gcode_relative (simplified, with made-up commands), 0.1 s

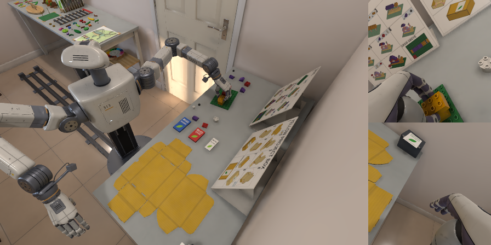R 462 -378 130, 0 0 -100, 100 0 0, 96, tips 15 -12 123, 21 106 124, 4 106 125, -13 107 122, -28 104 102. L 350 574 62, 1 0 -100, -95 -31 -1, 25, tips 15 -27 124, 23 -67 125, 6 -67 125, -10 -43 56, -22 -42 51. Base. Camera 882 -186 930, -48 40 -78, 66 75 -2

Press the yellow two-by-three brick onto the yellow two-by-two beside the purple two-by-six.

T2 G91 G1 X0.0 Y0.0 Z0.0 A0.0 B0.0 C0.0 S10.5
